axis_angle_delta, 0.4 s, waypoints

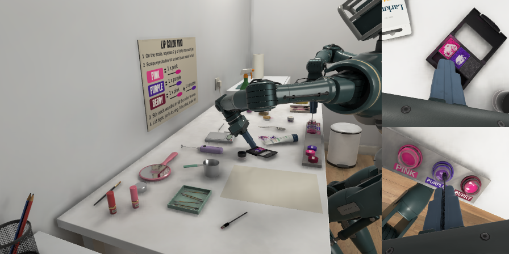R 270 -42 99, -3 -5 -100, 91 -42 -1, 2. L 336 332 24, -50 -27 -82, -47 88 0, 0. Base. Camera -275 1166 458, 73 -60 -32, -65 -76 -5

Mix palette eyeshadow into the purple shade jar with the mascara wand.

right position: -0.7 0.1 -0.1; gripper: 0.0
left position: -0.1 0.1 -0.6; rotation: 0.98 0.03 0.18 0.3
base: 0.0 0.0 0.0
